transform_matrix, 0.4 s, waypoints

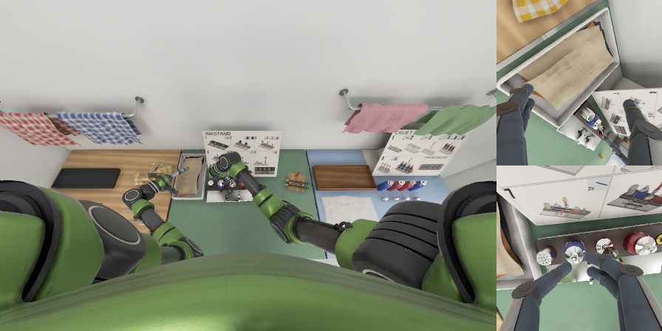R 446 151 103, 0 0 -100, 0 -100 0, 21, tips 0 -19 145, 12 18 147, -12 18 147. L 435 369 127, 47 -32 -83, 64 -53 56, 126, tips 0 75 145, 12 -74 147, -12 -74 147. Base. Head 0 63. Camera 96 2 959, 46 0 -89, 0 -100 0
right matrix: 1.000 -0.004 0.004 0.446 -0.004 -1.000 0.003 0.151 0.004 -0.003 -1.000 0.103; gripper: 0.021; thumb: 0.000 -0.019 0.145; index: 0.012 0.018 0.147; middle: -0.012 0.018 0.147
left matrix: 0.614 0.638 0.465 0.435 0.788 -0.528 -0.316 0.369 0.045 0.561 -0.827 0.127; gripper: 0.126; thumb: 0.000 0.075 0.145; index: 0.012 -0.074 0.147; middle: -0.012 -0.074 0.147
base: 0.000 0.000 0.000
head: 0.002 1.093

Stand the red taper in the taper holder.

right matrix: 1.000 -0.004 0.003 0.444 -0.004 -1.000 0.002 0.098 0.003 -0.002 -1.000 0.112; gripper: 0.025; thumb: 0.000 -0.021 0.145; index: 0.012 0.020 0.147; middle: -0.012 0.020 0.147
left matrix: 0.614 0.638 0.465 0.435 0.788 -0.529 -0.315 0.370 0.045 0.560 -0.827 0.127; index: 0.012 -0.073 0.146
